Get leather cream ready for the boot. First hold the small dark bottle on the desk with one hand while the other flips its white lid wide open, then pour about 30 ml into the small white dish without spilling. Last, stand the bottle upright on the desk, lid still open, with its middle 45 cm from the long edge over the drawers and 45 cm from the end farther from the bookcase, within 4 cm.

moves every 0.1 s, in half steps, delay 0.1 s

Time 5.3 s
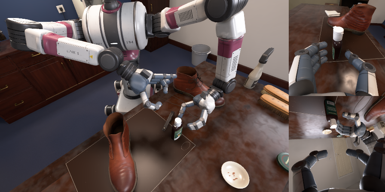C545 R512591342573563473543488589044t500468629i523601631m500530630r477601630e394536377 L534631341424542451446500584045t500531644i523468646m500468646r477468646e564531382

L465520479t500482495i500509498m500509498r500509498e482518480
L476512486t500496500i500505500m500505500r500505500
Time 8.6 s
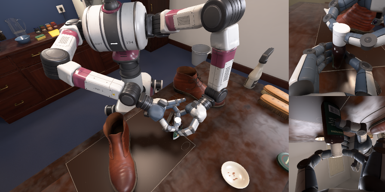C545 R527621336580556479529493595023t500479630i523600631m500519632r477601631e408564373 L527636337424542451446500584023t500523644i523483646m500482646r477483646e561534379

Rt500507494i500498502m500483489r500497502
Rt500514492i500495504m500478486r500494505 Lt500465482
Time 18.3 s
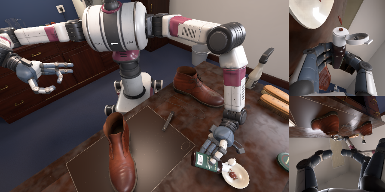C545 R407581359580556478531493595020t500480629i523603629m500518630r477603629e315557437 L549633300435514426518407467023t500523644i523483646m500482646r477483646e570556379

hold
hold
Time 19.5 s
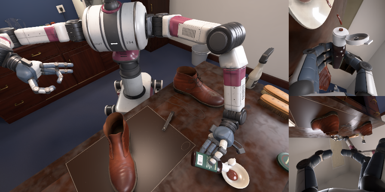C545 R407581359580556478531493595020t500480629i523603629m500518630r477603629e315557437 L549633300435514426518407467023t500523644i523483646m500482646r477482646e570556379

hold
hold
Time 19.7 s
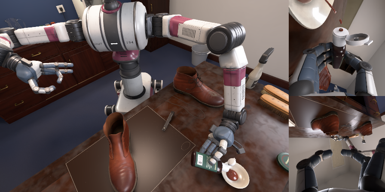C545 R407581359580556478531493595020t500480629i523603629m500518630r477603629e315557437 L549633300435514426518407467023t500523644i523483646m500482646r477483646e570556379

hold
hold
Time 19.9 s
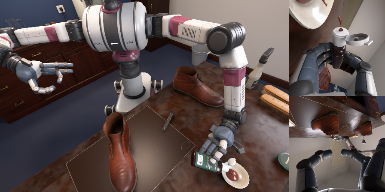C545 R407581359580556478531493595020t500480629i523603629m500518630r477603629e315557437 L549633300435514426518407467023t500523644i523483646m500482646r477483646e570556379

hold
hold
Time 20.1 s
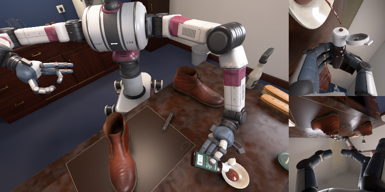C545 R407581359580556478531493595020t500480629i523603629m500518630r477603629e315557437 L549633300435514426518407467023t500523644i523483646m500482646r477483646e570556379

hold
hold
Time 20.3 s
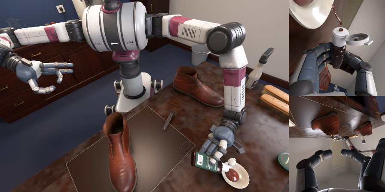C545 R407581359580556478531493595020t500480629i523603629m500518630r477603629e315557437 L549633300435514426518407467023t500523644i523483646m500482646r477483646e570556379

hold
hold
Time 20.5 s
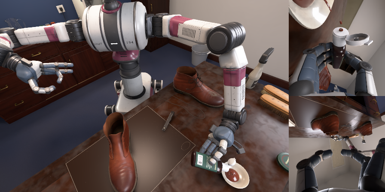C545 R407581359580556478531493595020t500480629i523603629m500518630r477603629e315557437 L549633300435514426518407467023t500523644i523483646m500482646r477483646e570556379

hold
hold
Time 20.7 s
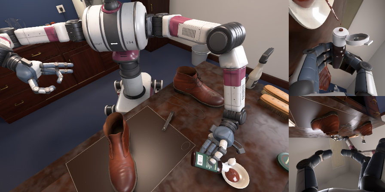C545 R407581359580556478531493595020t500480629i523603629m500518630r477603629e315557437 L549633300435514426518407467023t500523644i523483646m500482646r477483646e570556379

hold
hold
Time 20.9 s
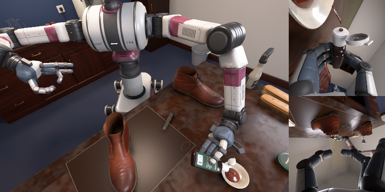C545 R407581359580556478531493595020t500480629i523603629m500518630r477603629e315557437 L549633300435514426518407467023t500523644i523483646m500482646r477483646e570556379

hold
hold
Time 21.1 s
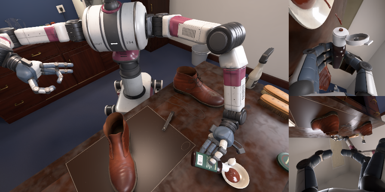C545 R407581359580556478531493595020t500480629i523603629m500518630r477603629e315557437 L549633300435514426518407467023t500523644i523483646m500482646r477483646e570556379

hold
hold
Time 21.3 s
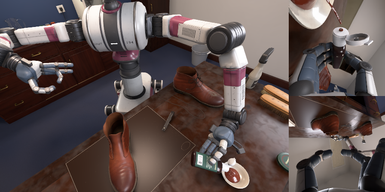C545 R407581359580556478531493595020t500480629i523603629m500518630r477603629e315557437 L549633300435514426518407467023t500523644i523483646m500482646r477483646e570556379

hold
hold
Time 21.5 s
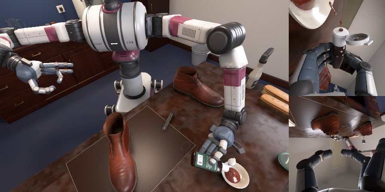C545 R407581359580556478531493595020t500480629i523603629m500518630r477603629e315557437 L549633300435514426518407467023t500523644i523483646m500482646r477483646e570556379

hold
hold
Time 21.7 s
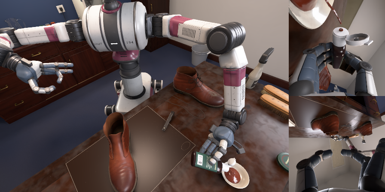C545 R407581359580556478531493595020t500480629i523603629m500518630r477603629e315557437 L549633300435514426518407467023t500523644i523483646m500482646r477483646e570556379

hold
hold
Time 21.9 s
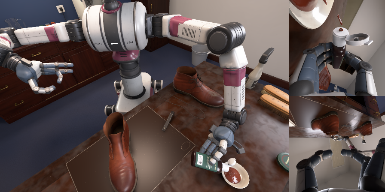C545 R407581359580556478531493595020t500480629i523603629m500518630r477603629e315557437 L549633300435514426518407467023t500523644i523483646m500482646r477483646e570556379

hold
hold
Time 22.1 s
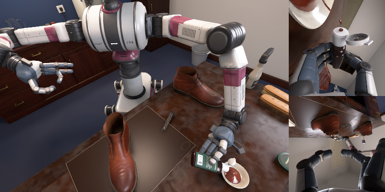C545 R407581359580556478531493595020t500480629i523603629m500518630r477603629e315557437 L549633300435514426518407467023t500523644i523483646m500482646r477483646e570556379

hold
hold
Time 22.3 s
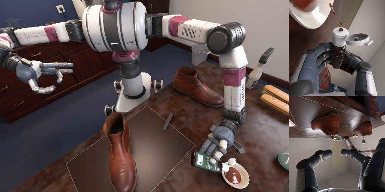C545 R407581359580556478531493595020t500480629i523603629m500518630r477603629e315557437 L549633300435514426518407467023t500523644i523483646m500482646r477483646e570556379

hold
hold
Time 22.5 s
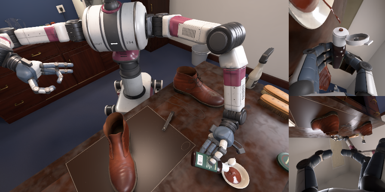C545 R407581359580556478531493595020t500480629i523603629m500518630r477603629e315557437 L549633300435514426518407467023t500523644i523483646m500482646r477483646e570556379

L499502502499500497500
L498510504488504486500
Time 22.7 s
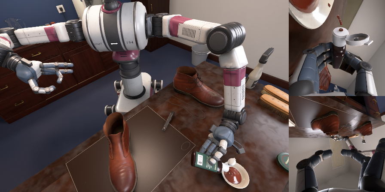C545 R407581359580556478531493595020t500480629i523603629m500518630r477603629e315557437 L549633300435514426517407467023t500523644i523483646m500482646r477483646e570556379

L498516504477506473500
L500514504468506463500
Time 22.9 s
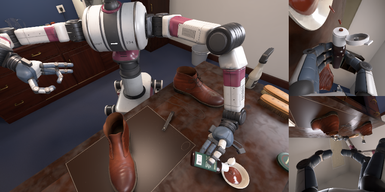C545 R407581359580556478531493595020t500480629i523603629m500518630r477603629e315557437 L548635301434514426508404475023t500523644i523483646m500482646r477483646e570557379

L502508505463508459500e493504495
L502494505469506465500
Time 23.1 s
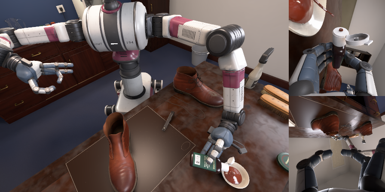C545 R407581360580556478531493595020t500480629i523603629m500518630r477603629e315557437 L549636301434514426493401488023t500523644i523483646m500482646r477483646e569558378

L504484502477504473500
L515472506477504467500
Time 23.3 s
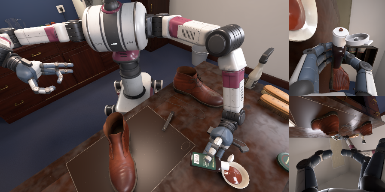C545 R407581359580556478531493595020t500480629i523603629m500518630r477603629e315558437 L549634301435514426482402497023t500523644i523483646m500482646r477483646e569556378

L527470518473506456500
L546476536474506448500
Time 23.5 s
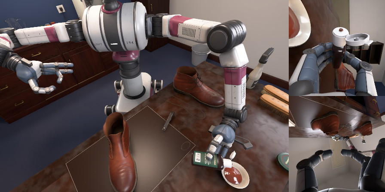C545 R407580359580556478531493595020t500480629i523603629m500518630r477603629e315558437 L551632302435516425472404505023t500523644i523483646m500482646r477483646e570554379

L561486551476504443500e515446526
L571492559480502440500e515446528
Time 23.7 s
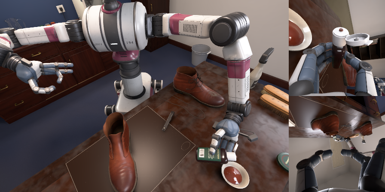C545 R407581359580556478531493595020t500480629i523603629m500518630r477603629e315557437 L558630308439523424449416516023t500523644i523483646m500482646r477482646e573546383

L572494562480502440500e513452527
L574496563481502440500e512454529
